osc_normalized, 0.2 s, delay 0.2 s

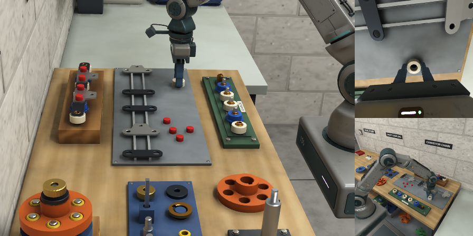R 476 -356 20, 0 0 -100, 0 -100 0, 36. Base. Camera 643 1259 698, -9 -89 -44, -100 8 5

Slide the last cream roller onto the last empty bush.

[-0.183, -0.012, 0.091, 0.000, 0.000, 0.000, 1.00, 0.000, 0.000, 0.000]
